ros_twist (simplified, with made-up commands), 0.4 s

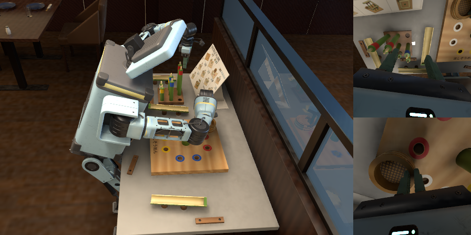R 469 67 73, 1 0 -100, -70 -71 0, 11. L 382 355 316, 0 -1 -100, -25 -97 1, 64. Base. Camera 169 -1192 1193, 9 76 -64, 100 -7 5

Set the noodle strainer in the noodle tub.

right_twist: {linear: {x: 0.000, y: 0.000, z: 0.000}, angular: {x: -0.01, y: 0.02, z: 0.00}}
right_gripper: {position: 0.026}
left_twist: {linear: {x: 0.000, y: 0.000, z: 0.000}, angular: {x: 0.00, y: 0.00, z: 0.00}}
left_gripper: {position: 0.064}
cmd_vel: {linear: {x: 0.000, y: 0.000}, angular: {z: 0.000}}
